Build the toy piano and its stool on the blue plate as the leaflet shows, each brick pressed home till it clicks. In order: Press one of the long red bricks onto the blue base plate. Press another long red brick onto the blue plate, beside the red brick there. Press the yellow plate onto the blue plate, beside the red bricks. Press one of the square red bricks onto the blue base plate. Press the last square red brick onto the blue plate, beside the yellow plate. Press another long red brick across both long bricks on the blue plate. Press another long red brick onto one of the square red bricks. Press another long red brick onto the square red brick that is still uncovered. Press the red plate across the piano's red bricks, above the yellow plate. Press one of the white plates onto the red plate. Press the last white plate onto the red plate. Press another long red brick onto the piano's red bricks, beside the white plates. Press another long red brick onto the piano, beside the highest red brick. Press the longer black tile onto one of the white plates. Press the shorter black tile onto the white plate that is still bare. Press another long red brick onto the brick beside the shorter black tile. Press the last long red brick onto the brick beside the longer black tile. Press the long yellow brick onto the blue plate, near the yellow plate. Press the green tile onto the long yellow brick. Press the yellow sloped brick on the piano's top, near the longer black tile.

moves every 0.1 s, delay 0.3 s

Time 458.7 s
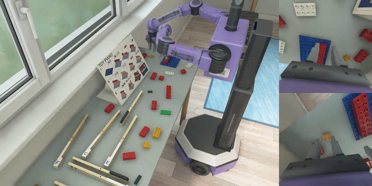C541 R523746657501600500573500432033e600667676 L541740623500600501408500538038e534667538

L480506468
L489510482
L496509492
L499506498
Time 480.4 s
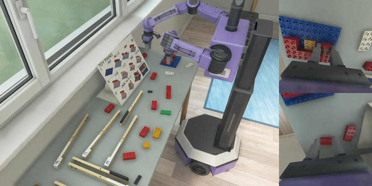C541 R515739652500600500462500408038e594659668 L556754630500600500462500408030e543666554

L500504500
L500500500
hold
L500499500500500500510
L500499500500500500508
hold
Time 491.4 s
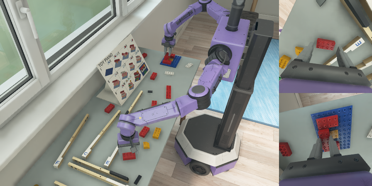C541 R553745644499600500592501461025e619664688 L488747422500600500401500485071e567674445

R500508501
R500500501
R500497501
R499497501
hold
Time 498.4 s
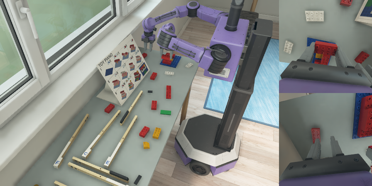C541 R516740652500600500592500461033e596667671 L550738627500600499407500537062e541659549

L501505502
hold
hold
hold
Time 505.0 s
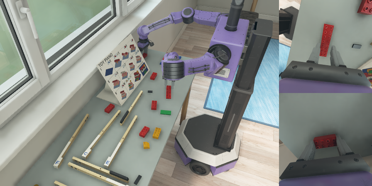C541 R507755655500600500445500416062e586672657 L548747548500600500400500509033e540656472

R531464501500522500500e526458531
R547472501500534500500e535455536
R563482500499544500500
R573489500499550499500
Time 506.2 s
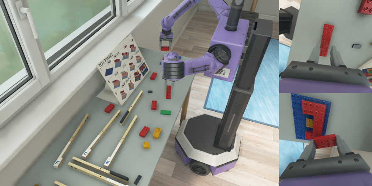C541 R554738654499600500401499516062e620635678 L548747548500600500400500509033e540656472

R503507500500506500500
R501505501
hold
hold
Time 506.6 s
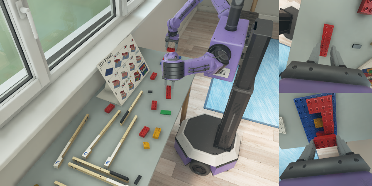C541 R561741654500600500407500536062e622633678 L548747548500600500400500509033e540656472

hold
R500506500500501500500
R500512500
R500514500
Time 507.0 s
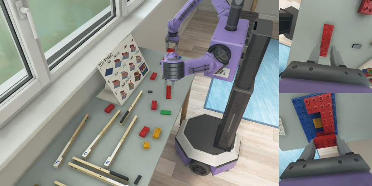C541 R561743654500600500408500538062e621634678 L548747548500600500400500509033e540656472

R500512500
R500507500
R500505499
R500504499
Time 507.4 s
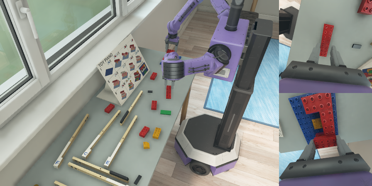C541 R561747654500600499408500539062e619635678 L548747548500600500400500509033e540656472

R500504499
R500506500
R500507500
R500510500
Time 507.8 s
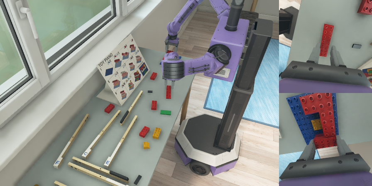C541 R561748654500600500408500539062e618636677 L548747548500600500400500509033e540656472

R500513500500500500500e495508501
R500515501
R500515501
R501516501
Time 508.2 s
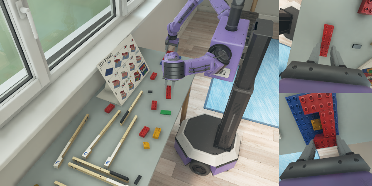C541 R561749654499600500408499539062e617636677 L549747547500600500400500509033e540656472

hold
hold
hold
R500508501 L498509501
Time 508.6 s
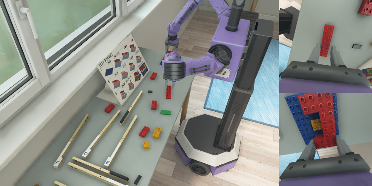C541 R561749654500600500408500539062e617637678 L549747547500600501400500509033e540656472

R500501500 L498518501
R500500500 L499523500
R500499500 L500521500
L501515499
R501499500 L500509500
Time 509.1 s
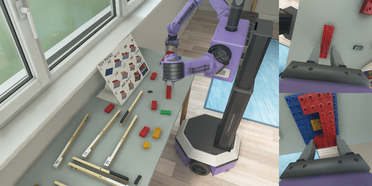C541 R561749654500600500408500539062e617636677 L548751547500600500400500509033e539658473

L500505500
hold
hold
R500500500500500500510 L500500500500500500467
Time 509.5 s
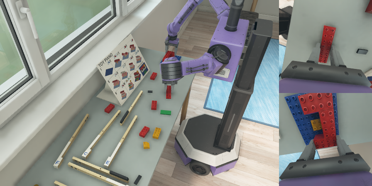C541 R561749654500600500408500539062e617636677 L548755547500600500400500509033e538659475

R500500500500500500508
hold
hold
R500498500 L500499500
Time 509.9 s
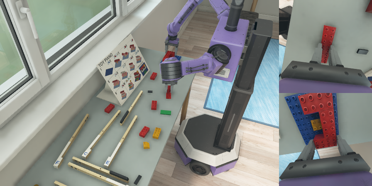C541 R561749654500600500408500539071e617636677 L548755547500600500400500509024e538659475

R501490499 L500493500
R501479496500496500500e512493502 L500483501e504495495
R504464489500482500500e520489504 L498469506e505488497
R505452483500469500500e525488505 L495460514e502482504
R506455481500466500500e523490504 L488460529e494476522
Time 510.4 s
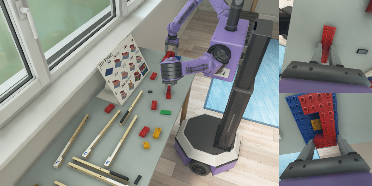C541 R561748654500600500408500539070e618635677 L548755547500600500400500509024e538659475

R505466485500472500500 L483467545e487475541
R503482491500483499500 L478475559e482480557
L475481567e482487562
R500498499 L477487565e486492560
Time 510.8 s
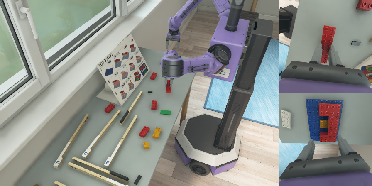C541 R563733649499600500400499509070e627631679 L546742553500600500400500509024e538651480

L480494557e489500552
L486502540
L491509524
L495509510
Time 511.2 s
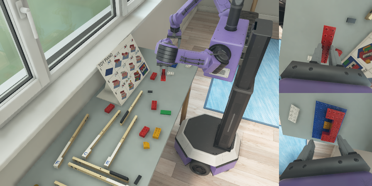C541 R563730647500600500400500498070e627631679 L538736574501600499400501509024e533647500

hold
L499502500
hold
hold
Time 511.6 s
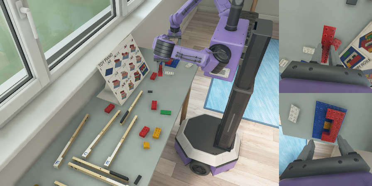C541 R563730647500600500400500498070e627631679 L536737583500600500400500509024e532649506

B498500504
B491500517
B481499535
R501498498 B472499552
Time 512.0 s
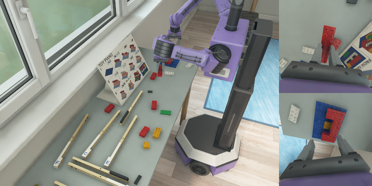C541 R563730647500600500400500498070e627631678 L536738583500600500400500509024e532649506

L502498497 B466498563
R501498498 B463498568
R500500499 L500500499 B463498567
B467498559
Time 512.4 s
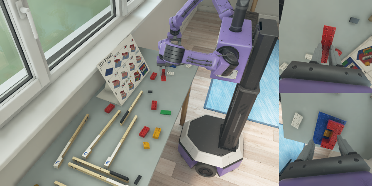C541 R562730635500600500401500488070e624631674 L542738568500600500400500498024e543649494

B474499548
B483499531
R499501502 L499501502 B492499513
L498501503 B498500494
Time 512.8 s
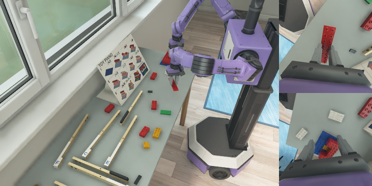C541 R564729612500600500405500468070e615630662 L558738542500600500402500478024e577649468

R499501503 B501500477
B501500462
R501500502 L501499501 B500500450
L501499501 B500500440
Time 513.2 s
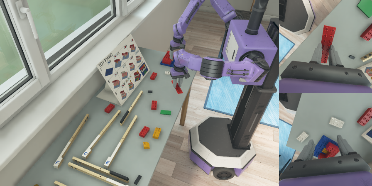C541 R566730612500600500405500468070e617630662 L559738543500600500402500478024e579649468

R502500501 B500500433
R501500501 L500500501 B500500428
L500500501 B500500425
B500500426
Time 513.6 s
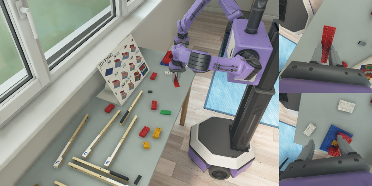C541 R578730629500600500401500484070e637631669 L559738561500600500400500495024e566649485

B500500430
B500500438
B500500448
B500500461
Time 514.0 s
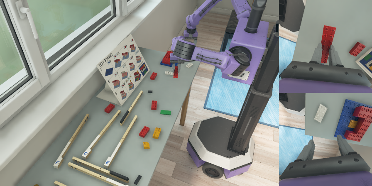C541 R597730647500600500400500506070e663631673 L564738585500600500401500517024e554649509

R499500499 L499500499 B500500474
B500500488
R498500499 L499500498
hold
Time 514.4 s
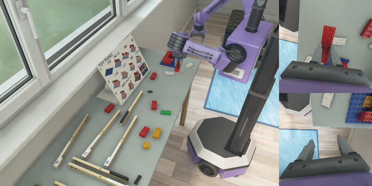C541 R609730655500600500402500519070e678631673 L569738598500600500404500529024e549649523

hold
hold
hold
L499499508
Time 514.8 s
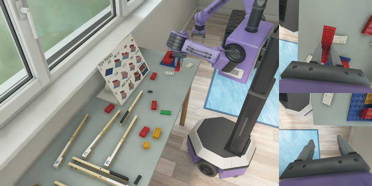C541 R609730655500600500402500519070e678631672 L568738598500600500404500530024e549649523

L496499518500501500500
L492499536500502500500
L489498553500504500500
L487497567500504500500e512517554
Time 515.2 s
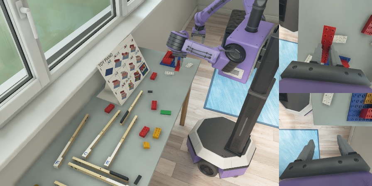C541 R609730655500600500402500519070e678631672 L568738600500600500405500530024e549649525

L486497574501505501500
L486499573501504500500
L487501567501504501500
L490505552501503500500
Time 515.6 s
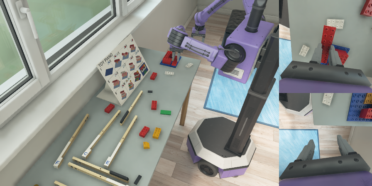C541 R609730655500600500402500519070e678630672 L564737620501600499406501534024e553654542

L493510536501503501500
L496512520
L498510510
L499507504
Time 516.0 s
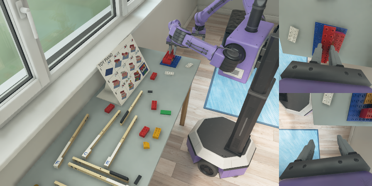C541 R609730655500600500402500519070e678630672 L561739639501600499407501538024e562661558

L499504501
hold
L500501500
hold
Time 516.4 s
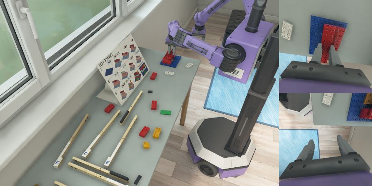C541 R609730655500600500402500519070e678630672 L560741641500600500408500539024e563664561

hold
L500502499
L500505499
L500506499
L500506500
L500506500500501500500
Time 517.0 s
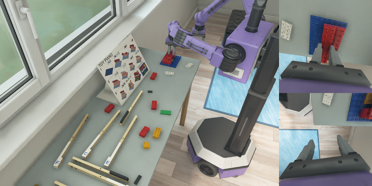C541 R609730655500600500402500519070e678630672 L560742641500600500408500539024e563664561

L500507500e499508499
L500510500
L500513500
L500516499
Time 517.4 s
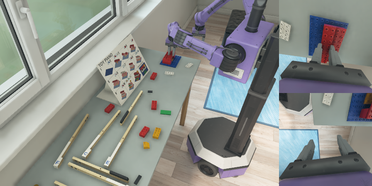C541 R609730655500600500402500519070e678630672 L560743641500600500408500539024e563665561

L500516499
L500516499
hold
hold
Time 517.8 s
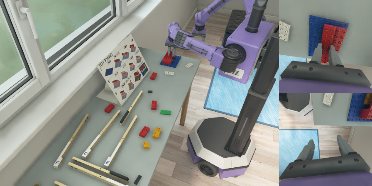C541 R609729655500600500402500519070e678631672 L560744641500600500408499539024e563666561

L500508499
L500501499
L501500499
L501499499499500499510
L501499499500500499508
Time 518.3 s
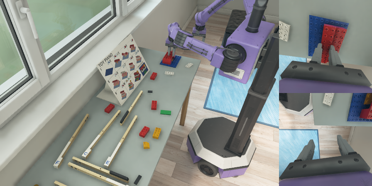C541 R609730655500600500402500519070e678631672 L560744641499600501408499539024e563666561

hold
hold
L500499500
L500494500
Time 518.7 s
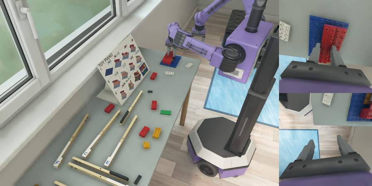C541 R609730655500600500402500519070e678631672 L560744641500600500408500539032e563666560

L500489499500500500533
L499489491500499500500
L497492480500497500500
L493496459500495500500e477483464
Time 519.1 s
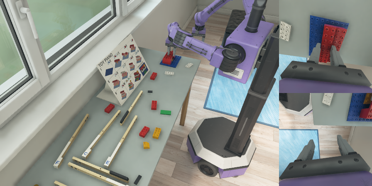C541 R609730655500600500402500519070e678631672 L560743641500600501408500539034e563665560

L490498440499492500500e471480447
L489499425499490500500e469481433
L489501420500489500500
L491505425500490499500
